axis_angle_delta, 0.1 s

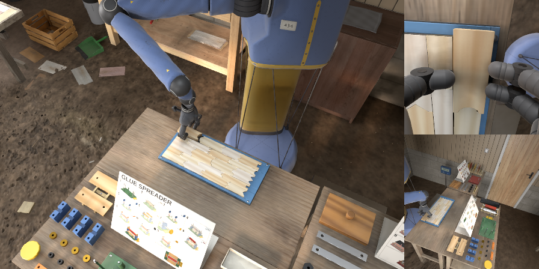R 391 -485 41, -1 0 -100, -89 46 1, 38, tips 0 -32 159, 15 29 160, -15 29 160. Base. Camera 1330 -368 1326, -58 -3 -81, -4 100 -1

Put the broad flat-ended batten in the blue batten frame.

position: 0.3 0.3 -0.1; rotation: 0.24 -0.92 0.31 0.1; gripper: 2.3; thumb: 0.0 0.8 -0.3; index: 0.0 -0.6 -0.2; middle: 0.0 -0.6 -0.2
base: 0.0 0.0 0.0
